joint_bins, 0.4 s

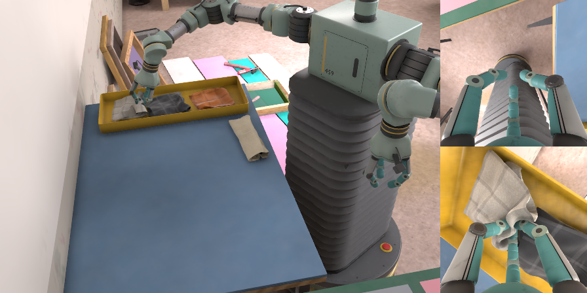R joints 90 78 -106 81 -119 68 18, 489 -627 31, 30 -17 -94, -83 45 -35, 2, tips 0 -13 146, 6 2 147, -8 2 148. L joints 117 72 -102 130 -114 117 5, 342 334 191, 0 0 -100, 97 -24 0, 27, tips 0 21 146, 18 -11 147, -19 -11 147. Torso joints 310. Base. Camera 1131 741 961, -46 -63 -62, -78 62 -5

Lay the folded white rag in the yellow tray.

136 128 118 132 128 127 133 18 128 128 128 128 128 128 128 128 128 128 128 128 128 128 128 128 48 128 128 128 128 128 128 128 128 128 128 128 128 128
